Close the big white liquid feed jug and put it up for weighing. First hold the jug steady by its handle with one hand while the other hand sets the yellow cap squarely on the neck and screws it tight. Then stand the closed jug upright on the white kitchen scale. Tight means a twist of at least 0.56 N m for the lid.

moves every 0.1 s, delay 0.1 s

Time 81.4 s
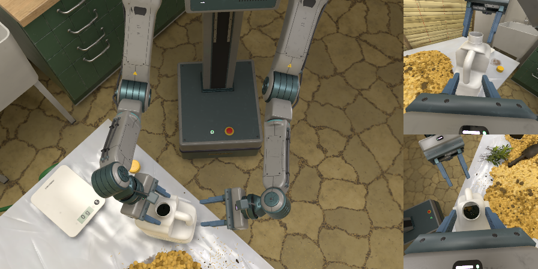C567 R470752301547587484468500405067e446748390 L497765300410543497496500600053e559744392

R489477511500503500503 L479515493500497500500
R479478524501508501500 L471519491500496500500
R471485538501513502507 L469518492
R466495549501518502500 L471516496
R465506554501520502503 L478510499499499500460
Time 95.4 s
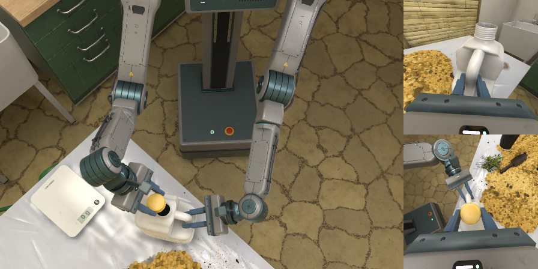C567 R469734301547586480465497406046e444742385 L483773296410542493492500600024e554736388

hold
hold
hold
hold
hold
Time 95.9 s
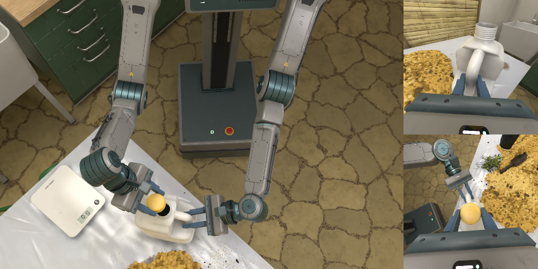C567 R469734301547586480465497406046e444742385 L483773296410542493492500600024e554736388

hold
hold
hold
hold
hold
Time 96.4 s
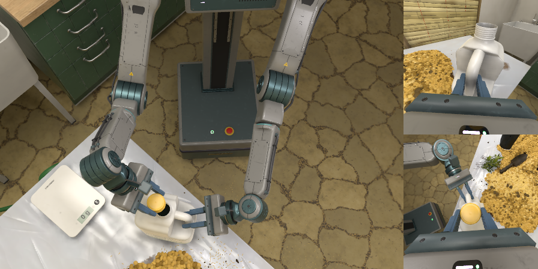C567 R469734301547586480465497406046e444742385 L483773296410542493492500600024e554736388

hold
hold
hold
hold
hold
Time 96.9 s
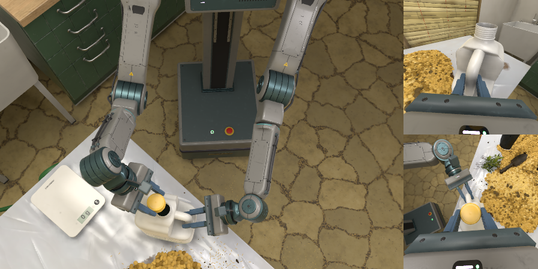C567 R469734301547586480465497406046e444742385 L483773296410542493492500600024e554736388

hold
hold
hold
hold
hold
